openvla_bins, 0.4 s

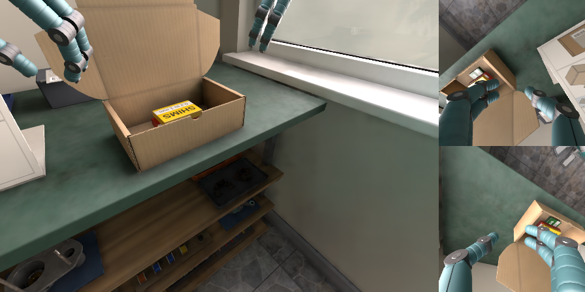R 87 -216 386, -32 65 69, -38 58 -72, 43, tips 0 -31 146, 12 30 147, -12 29 147. L -205 -99 233, 1 54 84, -100 -1 1, 42, tips 0 30 146, 12 -29 147, -12 -29 147. Base. Head -27 38. Camera 1033, 0 -79 -62

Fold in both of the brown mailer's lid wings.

128 128 128 128 128 128 87 128 128 128 128 128 128 128 128 128 128 128 128 128 128 128 87 128 128 128 128 128 128 128 128 128 128 110 140 128 128
